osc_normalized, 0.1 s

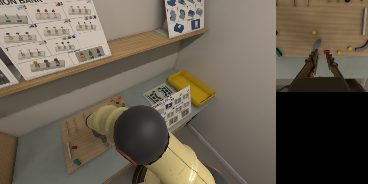R 222 485 115, 0 0 -100, 71 -70 0, 29. Base. Camera 48 212 904, 63 12 -77, 19 -98 0

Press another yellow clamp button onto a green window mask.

[-0.003, 0.002, -0.001, 0.000, 0.000, 0.000, 0.56, 0.099, -0.111, 0.000]
